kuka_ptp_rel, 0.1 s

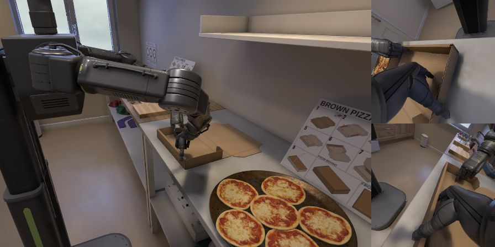R joints 83 34 -120 88 123 -43 -49, 438 -101 893, -27 -13 -95, 6 99 -15, 57, tips 20 -11 103, 9 80 106, 5 36 62, -9 34 56, -18 33 50. L joints 77 32 -108 77 109 -52 -87, 520 123 885, 24 15 -96, 45 86 25, 55, tips 13 10 103, 13 -78 107, 5 -37 62, -8 -34 55, -18 -33 50. Torso joints 821. Base. Camera 132 -840 1380, 38 83 -40, 91 -41 0

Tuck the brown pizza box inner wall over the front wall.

R: PTP_REL {A1 -0.14, A2 -0.19, A3 0.30, A4 -0.19, A5 -0.02, A6 -0.88, A7 -1.10}
R: GRIP(40.8)
R: SET_thumb({thumb_x -1.1, thumb_y 0.1, thumb_z -0.3})
L: PTP_REL {A1 0.03, A2 0.06, A3 -0.03, A4 0.14, A5 -0.05, A6 0.05, A7 0.08}
L: GRIP(55.9)
L: SET_index({index_x 0.8, index_y -1.6, index_z -0.3})
